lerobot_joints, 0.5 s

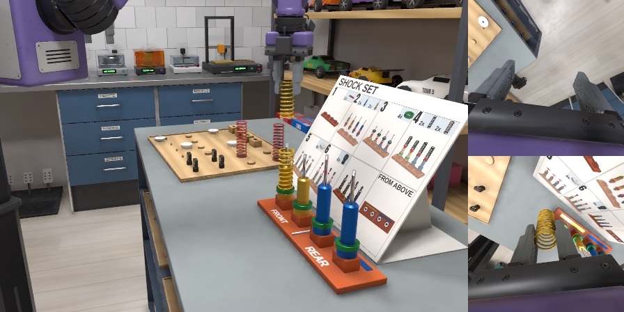R joints 135 8 -68 106 67 -68 103, 291 -608 1071, 1 0 -100, 5 -100 0, 31. L joints 155 13 23 102 -4 -72 49, 490 166 1153, 0 0 -100, 0 100 0, 94. Torso joints 836. Base. Camera -593 -950 1220, 83 45 -31, 48 -88 0
{"right_j1.pos": 134.5, "right_j2.pos": 8.1, "right_j3.pos": -68.2, "right_j4.pos": 106.2, "right_j5.pos": 67.0, "right_j6.pos": -67.8, "right_j7.pos": 102.6, "right_grip.pos": 33, "left_j1.pos": 155.1, "left_j2.pos": 13.3, "left_j3.pos": 23.0, "left_j4.pos": 101.7, "left_j5.pos": -3.9, "left_j6.pos": -72.3, "left_j7.pos": 48.6, "left_grip.pos": 100, "t1.pos": 836.0, "forward.pos": 0.0, "left.pos": 0.0, "turn_left.pos": 0.0}

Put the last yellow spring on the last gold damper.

{"right_j1.pos": 139.2, "right_j2.pos": 22.4, "right_j3.pos": -82.7, "right_j4.pos": 99.4, "right_j5.pos": 64.7, "right_j6.pos": -72.6, "right_j7.pos": 91.8, "right_grip.pos": 22, "left_j1.pos": 155.1, "left_j2.pos": 13.3, "left_j3.pos": 23.0, "left_j4.pos": 101.9, "left_j5.pos": -4.1, "left_j6.pos": -72.0, "left_j7.pos": 48.5, "left_grip.pos": 100, "t1.pos": 837.1, "forward.pos": 0.0, "left.pos": 0.0, "turn_left.pos": 0.0}
